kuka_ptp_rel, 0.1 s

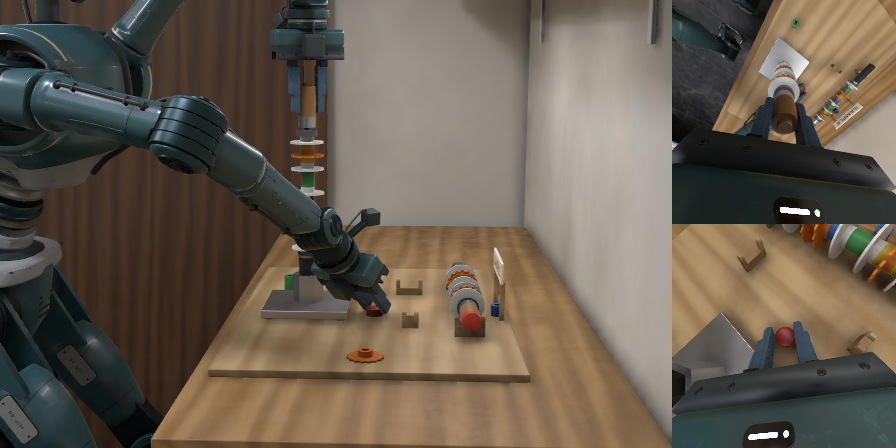R joints 82 26 -118 84 -107 13 16, 560 -19 32, 40 59 -70, 83 -56 0, 27. L joints 144 -1 -135 80 -25 75 159, 449 6 353, -1 2 -100, 93 37 0, 29. Torso joints 360. Base. Camera 608 -1625 453, -7 98 -18, 100 7 0

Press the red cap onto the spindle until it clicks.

R: GRIP(0.0)
L: GRIP(0.4)
